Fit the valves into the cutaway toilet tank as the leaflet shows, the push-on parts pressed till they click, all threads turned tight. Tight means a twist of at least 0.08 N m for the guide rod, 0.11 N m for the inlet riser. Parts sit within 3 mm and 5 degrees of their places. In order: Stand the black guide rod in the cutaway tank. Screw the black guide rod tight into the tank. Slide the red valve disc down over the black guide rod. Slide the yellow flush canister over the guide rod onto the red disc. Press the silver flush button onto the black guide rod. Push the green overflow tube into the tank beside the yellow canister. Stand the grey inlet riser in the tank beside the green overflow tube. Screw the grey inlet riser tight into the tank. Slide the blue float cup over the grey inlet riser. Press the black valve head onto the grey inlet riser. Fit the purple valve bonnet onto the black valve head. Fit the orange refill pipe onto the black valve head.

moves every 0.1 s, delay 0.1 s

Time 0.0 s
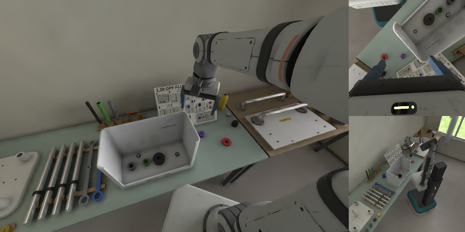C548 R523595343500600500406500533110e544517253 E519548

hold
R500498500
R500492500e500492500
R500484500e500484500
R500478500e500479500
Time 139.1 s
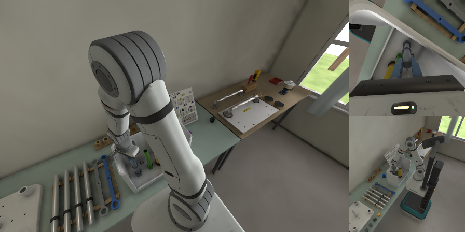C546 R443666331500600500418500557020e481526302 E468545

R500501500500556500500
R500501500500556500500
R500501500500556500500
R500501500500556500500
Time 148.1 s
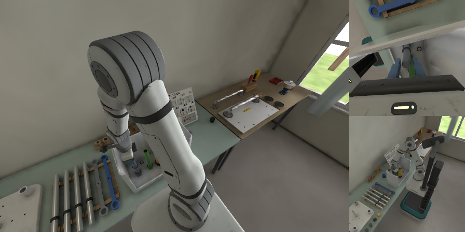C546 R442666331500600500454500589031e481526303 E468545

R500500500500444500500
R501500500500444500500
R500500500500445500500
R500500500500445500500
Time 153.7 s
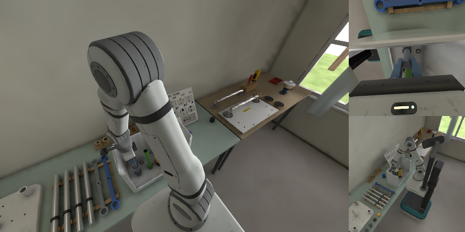C546 R443666331500600500456500590021e480526303 E468545

R500500500500555500500
R500500500500552500500
R500500500500533500500
R500500500500513500500
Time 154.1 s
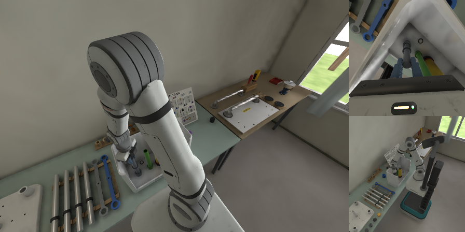C546 R442666331500600500530500595021e480527303 E468545

hold
hold
R500500500500500500510
hold
hold
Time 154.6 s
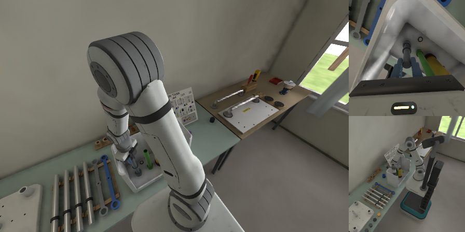C546 R442666331500600500535500594021e480527303 E468545

hold
hold
hold
R500499500500496500500
R500499500500477500500
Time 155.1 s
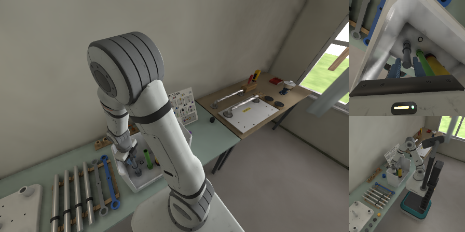C546 R442666331500600500535500594031e480527303 E468545

R500500500500457500500
R501500500500447500500
R501500500500445500500
R500499500500444500500
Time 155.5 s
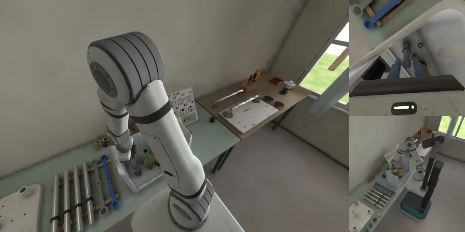C546 R443666331500600500473500596031e480526303 E468545

R500500500500444500500
R500500500500445500500
R500500500500445500500
R500499500500444500500
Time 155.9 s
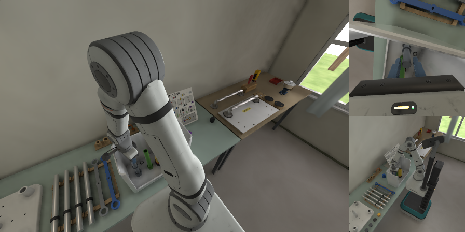C546 R443666331500600500412500547031e480526303 E468545

R500500500500444500500
R500500500500445500500
R500500500500445500500
R500499500500445500500
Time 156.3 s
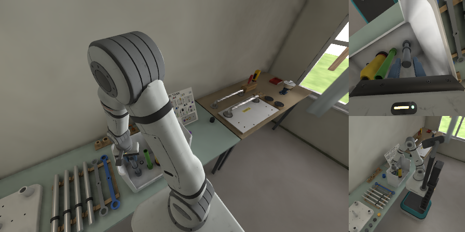C546 R443666331500600500403500477031e480526303 E468545

R500500500500445500500
R500500500500445500500
R500500500500444500500
R500499500500444500500
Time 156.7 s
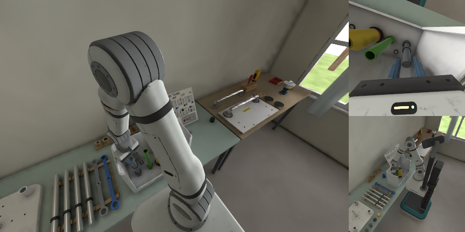C546 R443666331500600500449500414031e480526303 E468545

R500500500500445500500
R500500500500445500500
R500500500501444500500
R500499500501444500500
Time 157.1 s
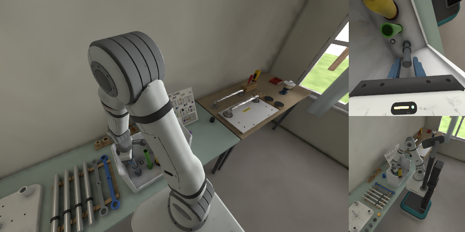C546 R442666331500600500538500407031e480526303 E468545

R500499499500445500500
R500500500500445500500
R500500500500445500500
R500500500500445500500
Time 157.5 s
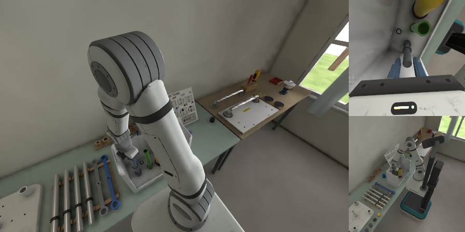C546 R442666331500600500589500455031e480526303 E468545

R500500500500444500500
R500500500500444500500
R500500500500448500500
R500500500500467500500
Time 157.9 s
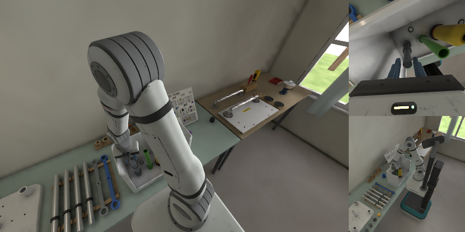C546 R442666331500600500590500543031e480526303 E468545

hold
hold
R501499500500500500484
hold
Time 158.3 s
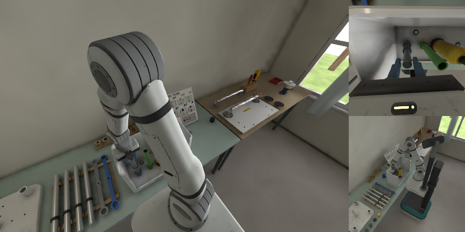C546 R442666331500600500580500560031e480526303 E468545

R500500500
hold
hold
hold
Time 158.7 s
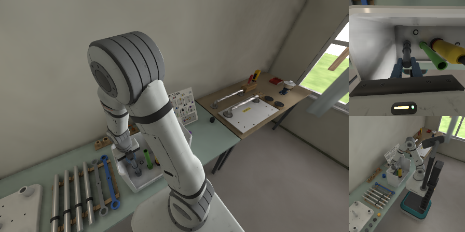C546 R442666331500600500580500560021e480526303 E468545

R500500500500504500493
R500500500500522500504
R500500500500541500500
R500500499500551500500
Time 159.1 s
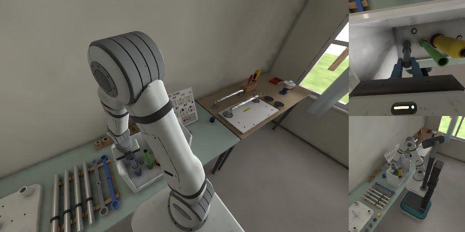C546 R443666331500600500594500533021e480526303 E468545

R499500499500553500500
R499500500500553500500
R499500500500553500500
R499500500500553500500
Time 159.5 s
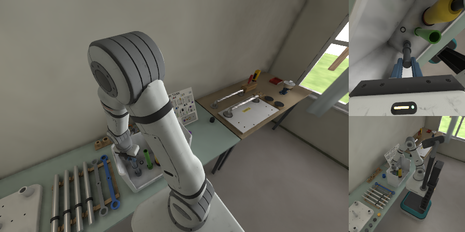C546 R443666331500600500590500457021e480526303 E468545

R499500500500553500500
R499500500500553500500
R499500500500553500500
R499500500500553500500
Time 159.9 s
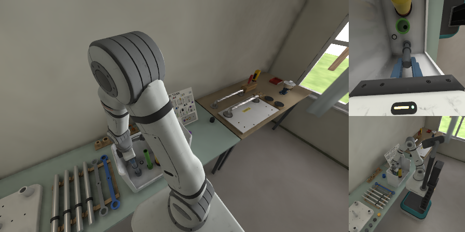C546 R443666331500600500543500410021e480526303 E468545

R499500500500553500500
R499500500500553500500
R499500500500553500500
R499500500500553500500
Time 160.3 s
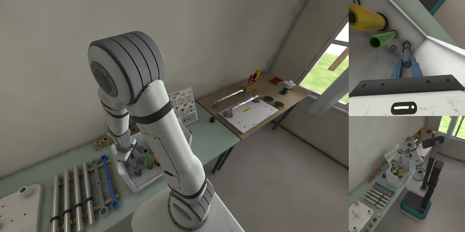C546 R443666331500600500458500409021e480526303 E468545

R499500500500553500500
R499500501500553500500
R499500501500553500500
R499500501500553500500
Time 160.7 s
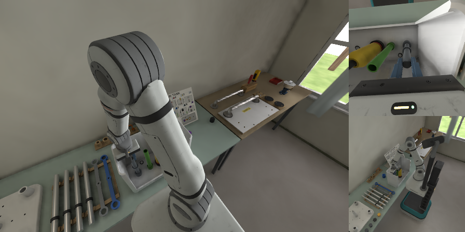C546 R443666331500600500406500465021e480526303 E468545

R499500501500553500500
R499500501500553500500
R499500501500552500500
R499500501500548500500
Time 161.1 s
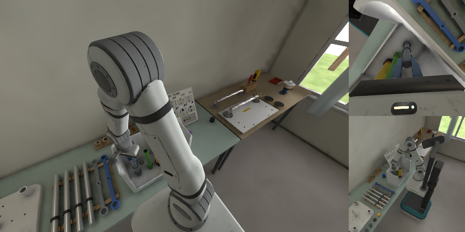C546 R443666331500600500408500540021e480526303 E468545

R500500501500543500500
R500500501500536500500
R500500500500530500500
R500500500500524500500
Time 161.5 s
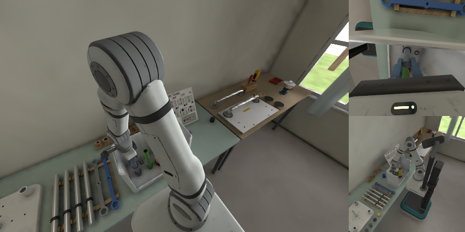C546 R443666331500600500438500578021e480526303 E468545

R499500500500519500500
R500500500500511500500
hold
hold
